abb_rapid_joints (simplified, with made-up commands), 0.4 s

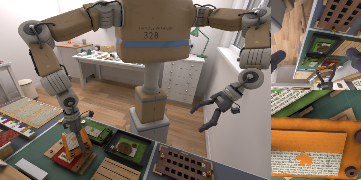R joints 55 67 -98 92 -50 -15 92, 271 -467 65, 0 -1 -100, 95 32 0, 126, tips 0 -82 141, 0 80 142. L joints 88 9 -127 67 -27 37 -38, 413 35 195, -21 -53 -82, 93 -38 0, 95, tips 0 56 146, 0 -55 147. Torso joints 670. Base. Camera 735 -343 560, -84 26 -48, 29 96 1
T_ROB_R: MoveAbsJ [55.3,67.1,-97.9,92.2,-49.8,-14.9,92.3], v10, fine, tool0;
T_ROB_R: g_MoveTo 126.1;
T_ROB_R: Set_thumb [0.0,-81.9,141.2];
T_ROB_R: Set_index [0.0,80.0,142.0];
T_ROB_L: MoveAbsJ [88.2,9.1,-126.9,66.8,-26.7,36.6,-38.1], v10, fine, tool0;
T_ROB_L: g_MoveTo 94.6;
T_ROB_L: Set_thumb [0.0,55.7,146.0];
T_ROB_L: Set_index [0.0,-55.4,146.7];
Set_torso [670.5];
Set_base [0.0,0.0,0.0];

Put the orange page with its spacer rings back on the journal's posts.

T_ROB_R: MoveAbsJ [53.2,67.4,-100.0,104.8,-48.7,-23.7,83.9], v200, fine, tool0;
T_ROB_R: Set_thumb [0.0,-57.1,149.2];
T_ROB_R: Set_index [0.0,41.8,150.9];
T_ROB_L: MoveAbsJ [88.2,9.1,-126.9,66.7,-26.6,36.6,-38.1], v10, fine, tool0;
T_ROB_L: g_MoveTo 95.1;
T_ROB_L: Set_thumb [0.0,55.9,146.0];
T_ROB_L: Set_index [0.0,-55.8,146.6];
